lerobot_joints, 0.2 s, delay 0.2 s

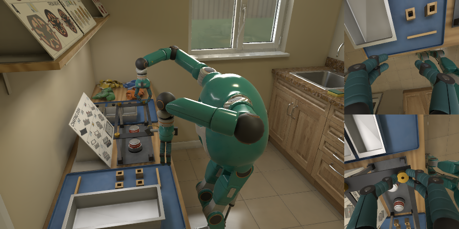R joints 107 85 -87 111 -72 85 56, 422 -296 184, 0 0 -100, -99 14 0, 15, tips 0 -16 145, 12 16 146, -12 16 146. L joints 86 98 -60 121 -72 93 -58, 360 342 200, 0 1 -100, -25 -97 -1, 57, tips 0 38 145, 12 -37 147, -12 -37 147. Torso joints 474. Base. Camera 456 1148 775, -13 -89 -43, -99 15 -1
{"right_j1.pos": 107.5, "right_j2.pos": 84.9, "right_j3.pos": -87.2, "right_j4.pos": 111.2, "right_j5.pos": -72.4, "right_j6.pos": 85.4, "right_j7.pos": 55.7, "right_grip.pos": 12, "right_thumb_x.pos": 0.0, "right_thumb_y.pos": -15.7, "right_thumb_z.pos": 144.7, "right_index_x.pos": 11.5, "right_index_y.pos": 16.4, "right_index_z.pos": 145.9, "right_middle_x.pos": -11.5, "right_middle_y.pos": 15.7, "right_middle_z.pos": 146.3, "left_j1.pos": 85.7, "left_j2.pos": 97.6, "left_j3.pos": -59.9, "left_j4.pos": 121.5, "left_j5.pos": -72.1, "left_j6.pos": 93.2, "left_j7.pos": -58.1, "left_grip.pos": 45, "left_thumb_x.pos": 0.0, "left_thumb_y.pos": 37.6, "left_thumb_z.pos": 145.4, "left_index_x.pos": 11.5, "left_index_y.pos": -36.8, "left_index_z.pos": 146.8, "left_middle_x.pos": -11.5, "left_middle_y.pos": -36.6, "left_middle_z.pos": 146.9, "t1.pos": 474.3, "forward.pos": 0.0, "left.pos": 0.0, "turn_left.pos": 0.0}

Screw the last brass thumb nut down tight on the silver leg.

{"right_j1.pos": 109.0, "right_j2.pos": 84.9, "right_j3.pos": -89.2, "right_j4.pos": 111.0, "right_j5.pos": -72.0, "right_j6.pos": 84.6, "right_j7.pos": 106.8, "right_grip.pos": 0, "right_thumb_x.pos": 0.0, "right_thumb_y.pos": 11.8, "right_thumb_z.pos": 129.4, "right_index_x.pos": 11.5, "right_index_y.pos": -5.6, "right_index_z.pos": 135.9, "right_middle_x.pos": -11.5, "right_middle_y.pos": -8.3, "right_middle_z.pos": 135.4, "left_j1.pos": 85.6, "left_j2.pos": 97.6, "left_j3.pos": -60.0, "left_j4.pos": 121.3, "left_j5.pos": -72.2, "left_j6.pos": 93.1, "left_j7.pos": -58.3, "left_grip.pos": 46, "left_thumb_x.pos": 0.0, "left_thumb_y.pos": 37.8, "left_thumb_z.pos": 145.4, "left_index_x.pos": 11.5, "left_index_y.pos": -37.6, "left_index_z.pos": 146.8, "left_middle_x.pos": -11.5, "left_middle_y.pos": -37.0, "left_middle_z.pos": 147.0, "t1.pos": 474.6, "forward.pos": 0.1, "left.pos": 0.1, "turn_left.pos": 0.0}
